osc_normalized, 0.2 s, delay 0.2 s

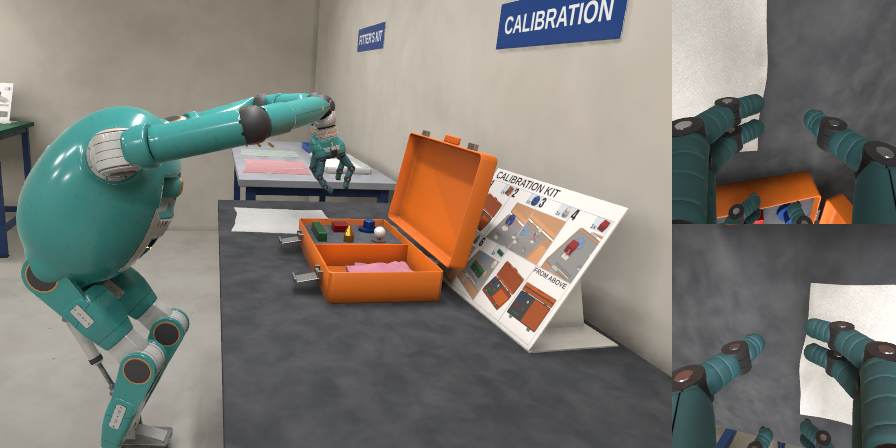R 627 64 144, 25 6 -97, -94 -21 -26, 32, tips 0 -25 145, 12 24 146, -12 24 146. L 603 188 146, 25 5 -97, 94 22 25, 32, tips 0 25 145, 12 -24 147, -12 -24 147. Base. Camera 609 -1528 441, 1 97 -25, 100 0 7

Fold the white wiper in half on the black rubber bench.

[-0.198, 0.064, -0.006, -0.005, 0.041, -0.278, 0.37, 0.000, -0.030, 0.000, 0.000, 0.025, 0.000, 0.000, 0.023, 0.000, -0.009, 0.008, -0.019, -0.005, 0.041, -0.278, 0.37, 0.000, 0.026, -0.001, 0.000, -0.024, 0.000, 0.000, -0.024, 0.000, 0.000, 0.000, 0.000]
